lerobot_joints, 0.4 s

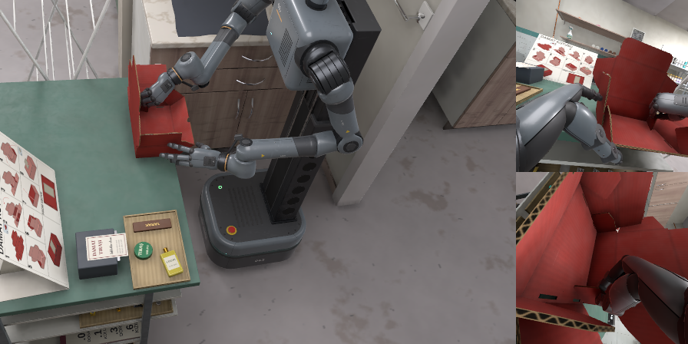R joints 6 35 -51 102 -28 -34 10, 538 -95 55, 67 -29 -68, 48 87 10, 0, tips 15 38 122, 24 50 124, 6 45 63, -14 43 57. L joints -33 12 -10 119 81 -24 -19, 424 130 65, 39 -79 -48, -92 -27 -30, 96, tips 18 8 123, 29 -109 122, 6 -153 101, -18 -107 121. Torso joints 800. Base. Camera 783 1263 1580, -31 -52 -79, -95 25 20
{"right_j1.pos": 5.6, "right_j2.pos": 34.6, "right_j3.pos": -50.7, "right_j4.pos": 101.8, "right_j5.pos": -28.5, "right_j6.pos": -33.9, "right_j7.pos": 10.1, "right_grip.pos": 0, "right_thumb_x.pos": 14.9, "right_thumb_y.pos": 38.4, "right_thumb_z.pos": 122.2, "right_index_x.pos": 23.7, "right_index_y.pos": 50.0, "right_index_z.pos": 124.2, "right_middle_x.pos": 5.6, "right_middle_y.pos": 44.9, "right_middle_z.pos": 63.4, "right_ring_x.pos": -13.6, "right_ring_y.pos": 42.8, "right_ring_z.pos": 56.8, "left_j1.pos": -33.2, "left_j2.pos": 12.1, "left_j3.pos": -9.9, "left_j4.pos": 118.6, "left_j5.pos": 80.6, "left_j6.pos": -24.3, "left_j7.pos": -18.8, "left_grip.pos": 100, "left_thumb_x.pos": 17.9, "left_thumb_y.pos": 8.2, "left_thumb_z.pos": 122.9, "left_index_x.pos": 29.3, "left_index_y.pos": -108.7, "left_index_z.pos": 122.4, "left_middle_x.pos": 5.6, "left_middle_y.pos": -152.7, "left_middle_z.pos": 101.3, "left_ring_x.pos": -18.0, "left_ring_y.pos": -106.7, "left_ring_z.pos": 121.1, "t1.pos": 800.3, "forward.pos": 0.0, "left.pos": 0.0, "turn_left.pos": 0.0}

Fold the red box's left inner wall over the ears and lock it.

{"right_j1.pos": 6.2, "right_j2.pos": 33.7, "right_j3.pos": -50.8, "right_j4.pos": 98.2, "right_j5.pos": -28.2, "right_j6.pos": -32.2, "right_j7.pos": 10.5, "right_grip.pos": 0, "right_thumb_x.pos": 20.5, "right_thumb_y.pos": 65.4, "right_thumb_z.pos": 110.3, "right_index_x.pos": 21.8, "right_index_y.pos": 23.3, "right_index_z.pos": 108.3, "right_middle_x.pos": 5.6, "right_middle_y.pos": 45.0, "right_middle_z.pos": 63.5, "right_ring_x.pos": -13.5, "right_ring_y.pos": 42.9, "right_ring_z.pos": 56.8, "left_j1.pos": -32.6, "left_j2.pos": 12.0, "left_j3.pos": -10.0, "left_j4.pos": 118.2, "left_j5.pos": 79.3, "left_j6.pos": -24.3, "left_j7.pos": -17.6, "left_grip.pos": 100, "left_thumb_x.pos": 17.9, "left_thumb_y.pos": 9.2, "left_thumb_z.pos": 122.0, "left_index_x.pos": 28.1, "left_index_y.pos": -100.1, "left_index_z.pos": 125.2, "left_middle_x.pos": 5.6, "left_middle_y.pos": -152.7, "left_middle_z.pos": 101.3, "left_ring_x.pos": -18.3, "left_ring_y.pos": -106.7, "left_ring_z.pos": 121.1, "t1.pos": 799.4, "forward.pos": 0.0, "left.pos": 0.0, "turn_left.pos": 0.0}
